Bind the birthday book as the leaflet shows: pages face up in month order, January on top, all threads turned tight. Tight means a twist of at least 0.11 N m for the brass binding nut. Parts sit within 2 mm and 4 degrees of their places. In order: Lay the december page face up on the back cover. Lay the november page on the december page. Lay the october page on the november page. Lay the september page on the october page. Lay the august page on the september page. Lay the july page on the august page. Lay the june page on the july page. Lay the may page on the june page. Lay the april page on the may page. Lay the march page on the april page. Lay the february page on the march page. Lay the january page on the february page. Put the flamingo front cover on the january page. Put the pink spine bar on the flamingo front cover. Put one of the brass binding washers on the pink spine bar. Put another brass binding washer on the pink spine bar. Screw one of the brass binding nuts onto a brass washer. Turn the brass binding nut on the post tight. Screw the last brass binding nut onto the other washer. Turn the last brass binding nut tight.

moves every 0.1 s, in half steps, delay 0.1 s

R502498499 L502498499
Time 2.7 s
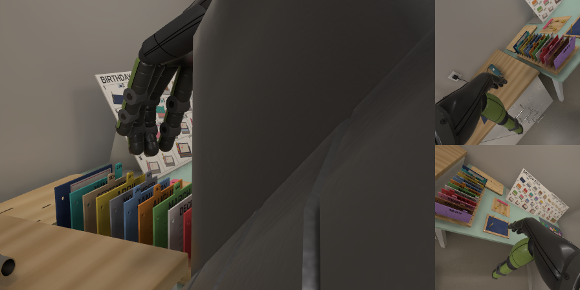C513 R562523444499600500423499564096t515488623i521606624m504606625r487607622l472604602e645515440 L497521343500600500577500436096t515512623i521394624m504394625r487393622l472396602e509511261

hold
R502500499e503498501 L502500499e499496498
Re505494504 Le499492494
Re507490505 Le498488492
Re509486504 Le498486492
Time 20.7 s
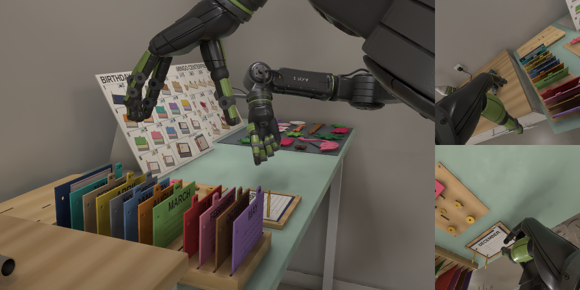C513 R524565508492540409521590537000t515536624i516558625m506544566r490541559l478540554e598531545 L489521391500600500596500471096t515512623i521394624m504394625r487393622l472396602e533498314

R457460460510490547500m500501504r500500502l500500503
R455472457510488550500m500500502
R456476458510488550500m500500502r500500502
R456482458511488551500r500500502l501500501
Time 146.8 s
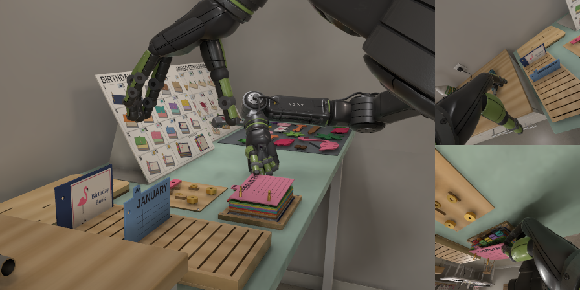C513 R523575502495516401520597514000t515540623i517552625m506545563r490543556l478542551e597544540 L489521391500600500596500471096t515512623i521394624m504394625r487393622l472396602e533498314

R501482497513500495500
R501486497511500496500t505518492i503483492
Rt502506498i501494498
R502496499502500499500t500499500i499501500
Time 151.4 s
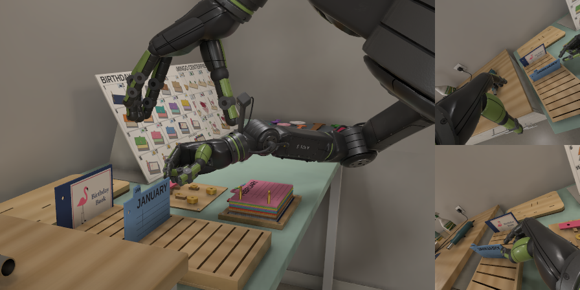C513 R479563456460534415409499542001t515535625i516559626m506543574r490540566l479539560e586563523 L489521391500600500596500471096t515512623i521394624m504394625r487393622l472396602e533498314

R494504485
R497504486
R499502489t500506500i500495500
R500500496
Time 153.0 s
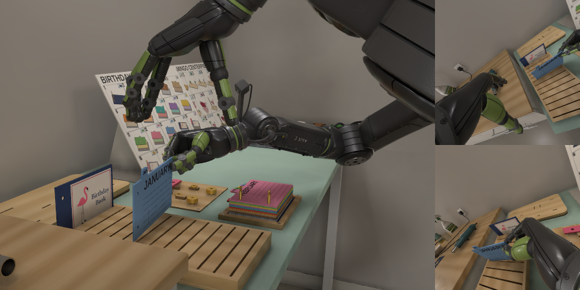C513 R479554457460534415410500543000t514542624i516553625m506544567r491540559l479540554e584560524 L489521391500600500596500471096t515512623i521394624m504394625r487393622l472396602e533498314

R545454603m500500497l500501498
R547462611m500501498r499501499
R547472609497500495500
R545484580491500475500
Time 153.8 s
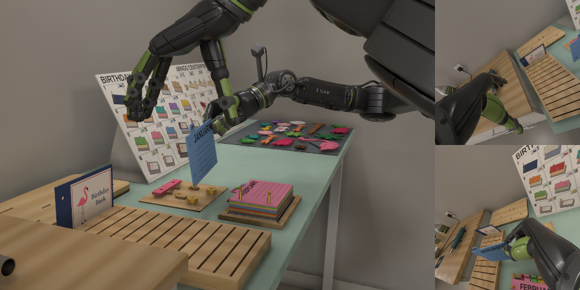C513 R498544491467535412414527543000t514542624i516553625m506545563r490542556l478541551e606537545 L489521391500600500596500471096t515512623i521394624m504394625r487393622l472396602e533498314

R534506515483502450500
R534508515482502448500
R531510515482504448500
R531514515483504450500
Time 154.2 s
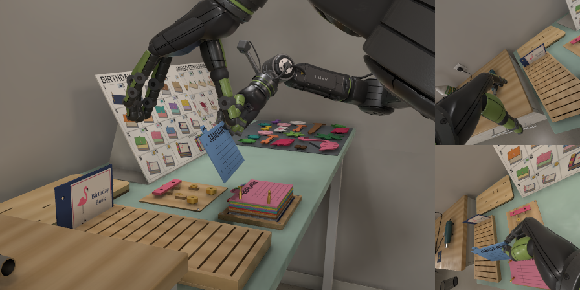C513 R505545495478533408433563539000t514542624i516553625m506546563r490542556l478541551e605533546 L489521391500600500596500471096t515512623i521394624m504394625r487393622l472396602e533498314

R533518514483502450500
R534524515485502449500
R534528515485502449500
R533528514483504450500
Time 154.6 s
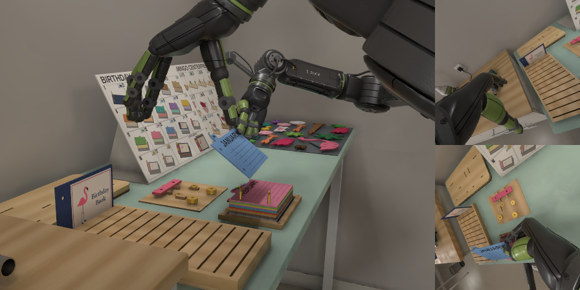C513 R512550498487528405463588531000t514542624i516553625m506546563r490542556l478541551e602532546 L489521391500600500596500471096t515512623i521394624m504394625r487393622l472396602e533498314

R533528514483504450500
R530528513484502452500
R529526511484502456500
R524526510488502466500
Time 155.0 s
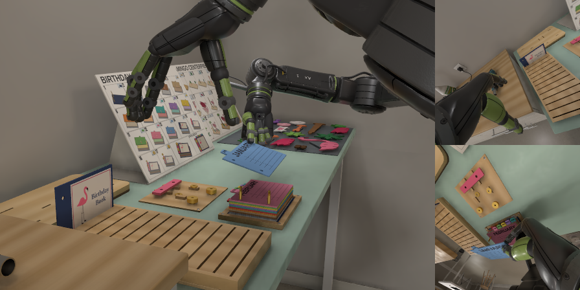C513 R519556501493519402500598519000t514542624i516553625m506546563r490542556l478541551e599533545 L489521391500600500596500471096t515512623i521394624m504394625r487393622l472396602e533498314

R518526508492502474500
R511526503497500486500
R506524499t506523490r500501499l500501500
R502516499499500498500
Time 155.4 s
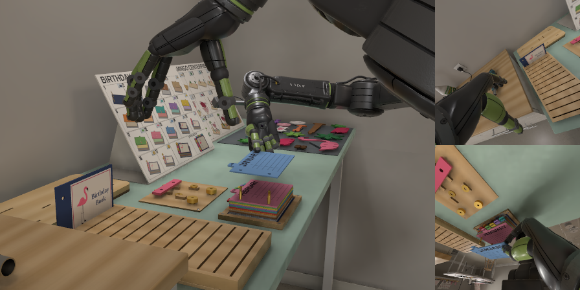C513 R523562503495513401520597512000t514542624i516553625m506546563r490542556l478541551e597535544 L489521391500600500596500471096t515512623i521394624m504394625r487393622l472396602e533498314

R501508497
hold
R502498499
hold
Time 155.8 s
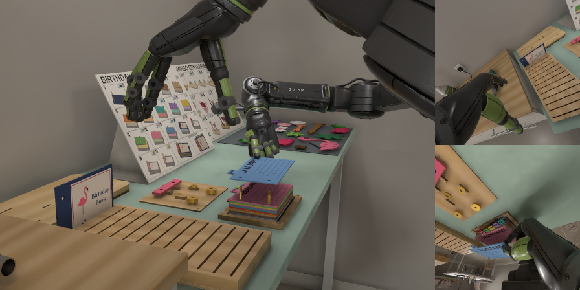C513 R523564503495513401521597511000t515541624i516553625m506546563r490543556l478542551e597536543 L489521391500600500596500471096t515512623i521394624m504394625r487393622l472396602e533498314

hold
R503504496498500505500
R503510496498498508500
R503514496498498505500
R503514496499500503500
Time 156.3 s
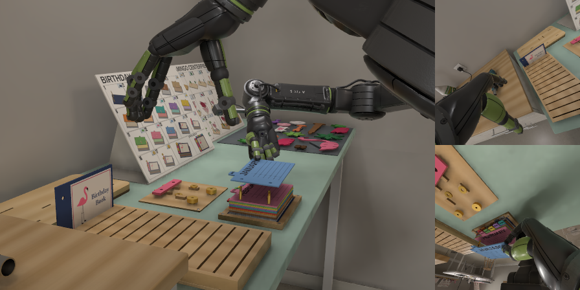C513 R523566502495512401517598511000t515541624i516553625m506546563r490543556l478542551e598537543 L489521391500600500596500471096t515512623i521394624m504394625r487393622l472396602e533498314

R503516496
R502518499
R500520500
R500520500
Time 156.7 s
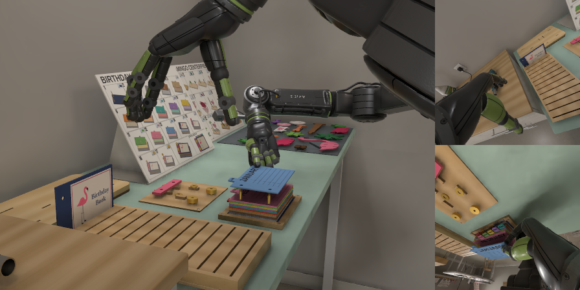C513 R523570502495512401516598511000t515541624i516553625m506546563r490543556l478542551e598538543 L489521391500600500596500471096t515512623i521394624m504394625r487393622l472396602e533498314

R502518499
R503516498
R503510498
R502504499
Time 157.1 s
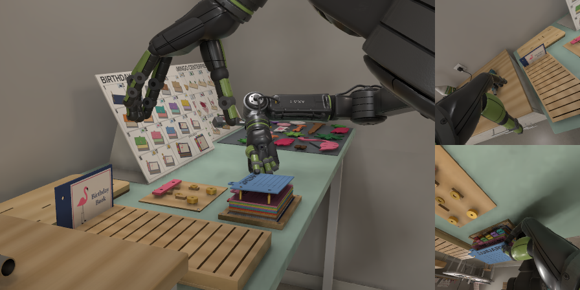C513 R523574502495511401516598510000t515541624i517552625m506546563r490543556l478542551e598540543 L489521391500600500596500471096t515512623i521394624m504394625r487393622l472396602e533498314

Ri505478489
hold
hold
R503496501505500497500
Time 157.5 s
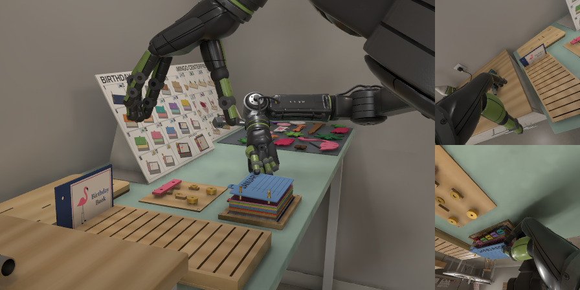C513 R523574502495512401516598511000t514540624i517552625m506546563r490543556l478542551e598540542 L489521391500600500596500471096t515512623i521394624m504394625r487393622l472396602e533498314

R503492501509500492500
R501492502508500493500t506525488i504478489
R498494501
R499498498
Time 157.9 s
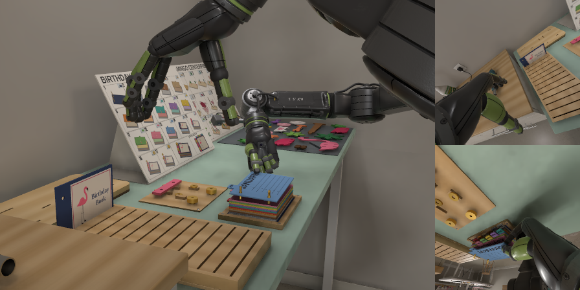C513 R523573502495516401520597515000t515541624i517552625m506546563r490543556l478542551e597539543 L489521391500600500596500471096t515512623i521394624m504394625r487393622l472396602e533498314

R503498496
R505498497
R505500497
R506500499
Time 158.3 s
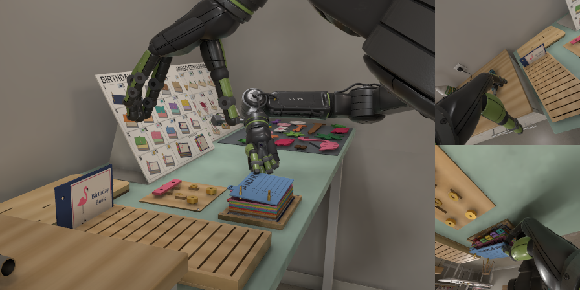C513 R523573502495516401520597515000t515541624i518553625m506546563r490543556l478542551e597539543 L489521391500600500596500471096t515512623i521394624m504394625r487393622l472396602e533498314

hold
R500502500
R498506501
R500506500
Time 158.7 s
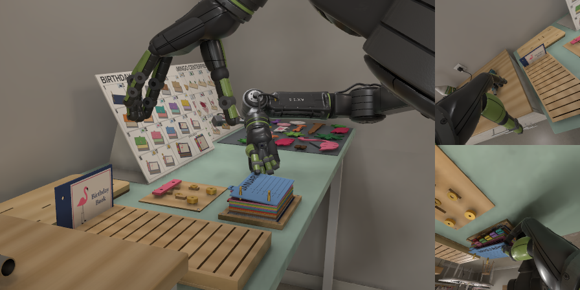C513 R523574502495516401519597515000t515541624i518552625m506546563r490543556l478542551e598539543 L489521391500600500596500471096t515512623i521394624m504394625r487393622l472396602e533498314

hold
hold
R502500499503500496500t507525489
R500496500505500493500
R499492498508500491500
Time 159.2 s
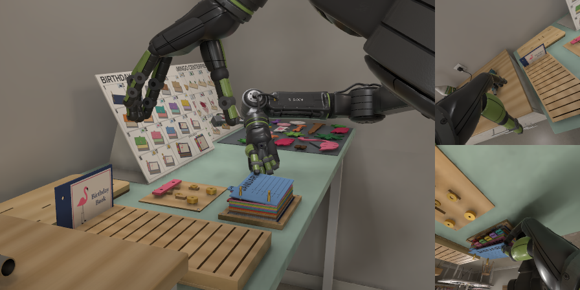C513 R523574502496518402521596516000t515540624i518552625m506546563r490543556l478542551e597539542 L489521391500600500596500471096t515512623i521394624m504394625r487393622l472396602e533498314

R501488497510502490500
R502486499508502491500
R502490499505500493500t505519492i502483492
Rt502507498i501494498
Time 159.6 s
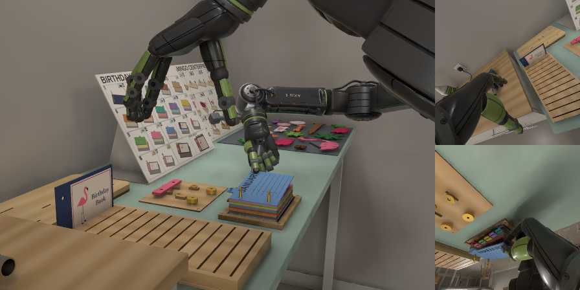C513 R523572502496524403528593522000t515541624i518552625m506546563r490543556l478542551e595537542 L489521391500600500596500471096t515512623i521394624m504394625r487393622l472396602e533498314

R502496499502500499500t500499500i500501500
Rt500497500i499503500
Rt500496500
hold
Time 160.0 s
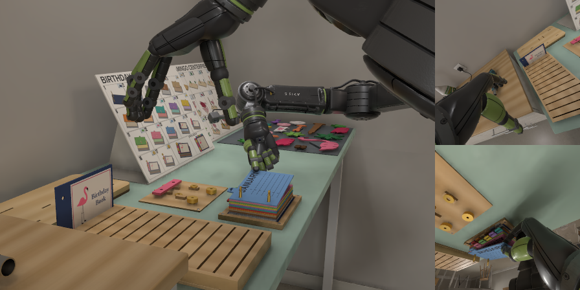C513 R523572502497525403529593523000t515538624i518555626m506546563r490543556l478542551e594537542 L489521391500600500596500471096t515512623i521394624m504394625r487393622l472396602e533498314

Rt500499500i499501500
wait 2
R501498502503500498500
R502498503508500498500
R504498507513500495500e492484502
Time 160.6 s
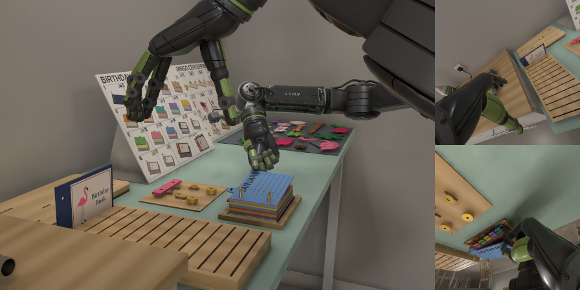C513 R523572502497526403530592524000t515537624i517557626m506546563r490543556l478542551e594537542 L489521391500600500596500471096t515512623i521394624m504394625r487393622l472396602e533498314

R506498510518500492500
R508492518517500493500
R508482523511500496500
R507458524507500501500
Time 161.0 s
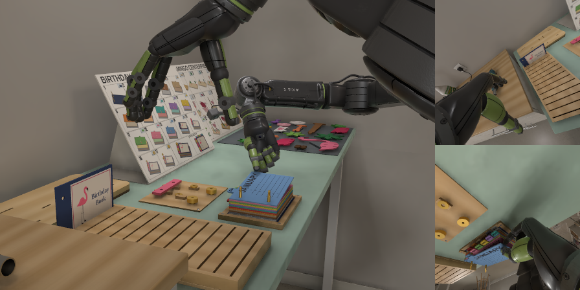C513 R524572504498535406534588533000t515537624i517557626m506546563r490543556l478542551e593533542 L489521391500600500596500471096t515512623i521394624m504394625r487393622l472396602e533498314

R499442514503498505500t500499500i500501500m500498504r500498504l501498503
R475444496504494523500i499502500m500497505l500499503
R450460480508490539500m500499505r500498507l500499504
R436468472510488547500t500499500m500500503l500499502
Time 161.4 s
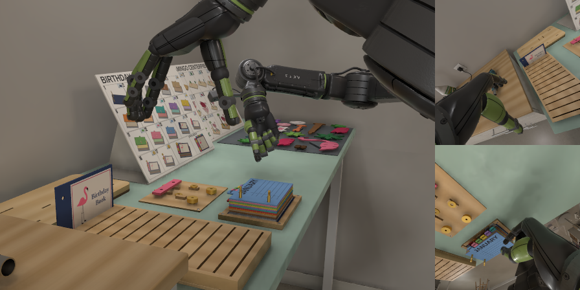C513 R522562508497540408527588538000t515536624i517557625m506543566r490541559l478541553e593529543 L489521391500600500596500471096t515512623i521394624m504394625r487393622l472396602e533498314

R433470471510490550500m500500502r500500504l501498504
R432474469509490552500m500500502r500500502
R433478471509490552500m500500502r500500502l501499503
R433484471511488551500m500500502r500500502l500500502
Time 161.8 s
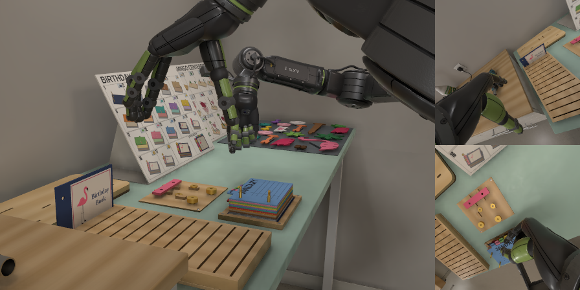C513 R507556502489545411491589546001t515535624i516559626m506543569r490541564l479539557e589529542 L489521391500600500596500471096t515512623i521394624m504394625r487393622l472396602e533498314

R433488471511490551500m500500502
R433494471511490551500m500500502
R433498471509490552500m500500502
R433500471509490552500m500500502
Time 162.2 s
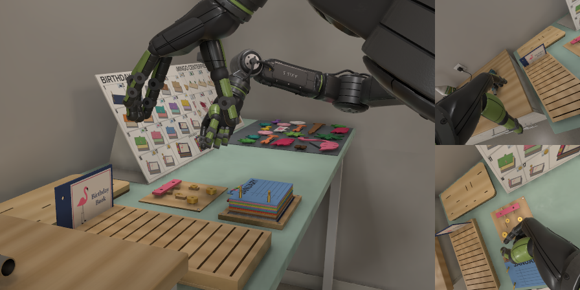C513 R492554496480546414455574550001t515535624i516559626m506543572r490541566l479539559e586532540 L489521391500600500596500471096t515512623i521394624m504394625r487393622l472396602e533498314

R433502471511490551500m500500502
R431502472511490551500
R431502472509490552500
R433502471509490552500
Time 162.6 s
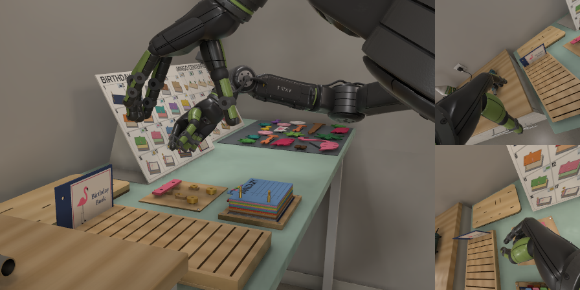C513 R476554490470544415427547550001t515535624i516559626m507543574r490541566l479539559e582538536 L489521391500600500596500471096t515512623i521394624m504394625r487393622l472396602e533498314

R433504471511490551500
R431508463510490550500
R432514453508492543500
R444522446504496528500
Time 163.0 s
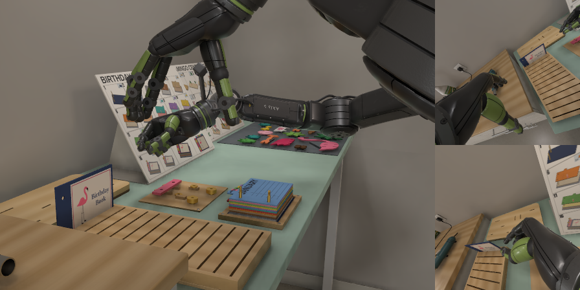C513 R461554483463537415411512545001t515535624i516559626m507543574r490541566l479539559e575546527 L489521391500600500596500471096t515512623i521394624m504394625r487393622l472396602e533498314

R461526444501500513500
R477524455
R489516472501500502500
R496508489
